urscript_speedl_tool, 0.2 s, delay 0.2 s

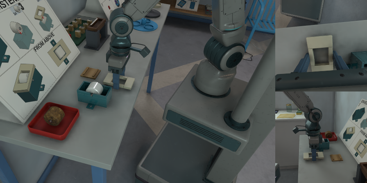R -24 500 638, 1 100 0, -23 0 -97, 59. Camera 515, 6 65 76, 100 -9 0

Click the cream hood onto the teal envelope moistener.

speedl(in_tool([0.000, 0.000, -0.079, 0.00, 0.00, 0.00]), a=5)
rq_move(141)
